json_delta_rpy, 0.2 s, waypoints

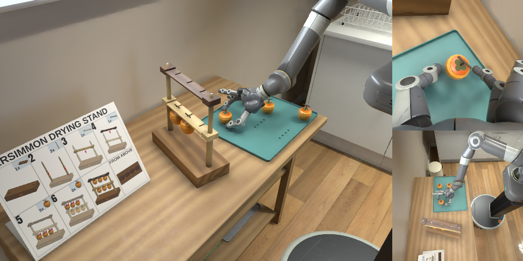R 676 101 842, 57 43 -70, 78 -54 31, 71, tips 0 -48 176, 30 123 158, 0 46 178, -30 124 157. Camera -125 995 1622, 61 -54 -58, -66 -75 1

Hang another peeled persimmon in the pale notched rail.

{"arm": {"position": {"x": -3.0, "y": -0.2, "z": -2.1}, "rotation": {"roll": 4.6, "pitch": -2.8, "yaw": -7.2}, "grip": 0.47, "thumb": {"thumb_x": 0.0, "thumb_y": -0.4, "thumb_z": 0.1}, "index": {"index_x": 0.0, "index_y": 2.3, "index_z": -2.0}, "middle": {"middle_x": 0.0, "middle_y": -0.2, "middle_z": 0.0}, "ring": {"ring_x": 0.0, "ring_y": -0.3, "ring_z": 0.1}}}
